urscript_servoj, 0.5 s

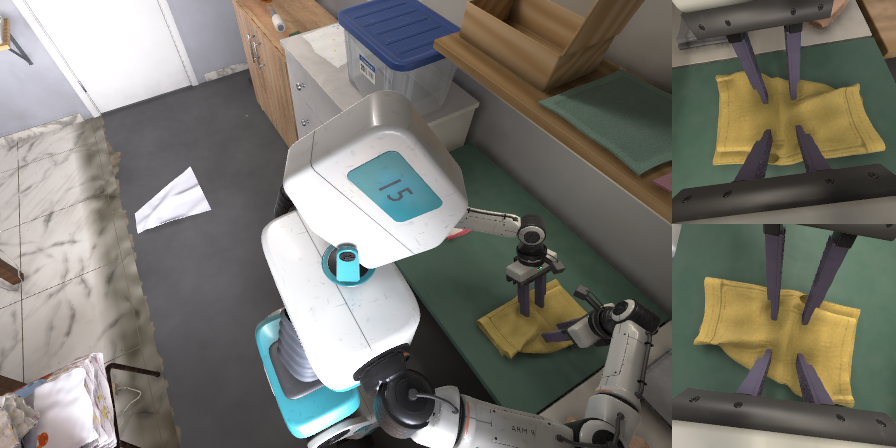R joints 81 42 -86 70 98 -79 -66, 563 -241 458, -1 26 -97, 100 5 0, 44. L joints 68 -11 -59 43 69 -75 -43, 559 -159 460, 2 -47 -88, -100 -4 0, 44. Torso joints 286. Base. Camera -81 -307 1452, 23 54 -81, 90 -44 -4
servoj([1.4130, 0.7246, -1.5032, 1.2159, 1.7131, -1.3826, -1.1573]) # right
rq_move(166) # right
servoj([1.1952, -0.1914, -1.0252, 0.7516, 1.1971, -1.3140, -0.7557]) # left
rq_move(168) # left
set_torso([0.286])
set_base([0.000, 0.000, 0.0000])

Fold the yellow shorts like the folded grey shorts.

servoj([1.4116, 0.7246, -1.5037, 1.2160, 1.7122, -1.3807, -1.1574]) # right
rq_move(149) # right
servoj([1.1939, -0.1906, -1.0252, 0.7529, 1.1966, -1.3132, -0.7557]) # left
rq_move(150) # left
set_base([0.000, 0.000, -0.0001])
